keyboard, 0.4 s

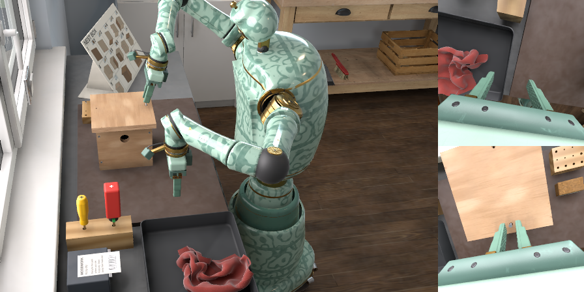R -194 967 1570, -27 96 -7, -21 1 98, 20. L -69 1029 1192, 0 100 0, -17 0 99, 70. Base. Camera 1215, 3 59 80, 100 -6 0

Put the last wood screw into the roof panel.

R> a22 r16 w39
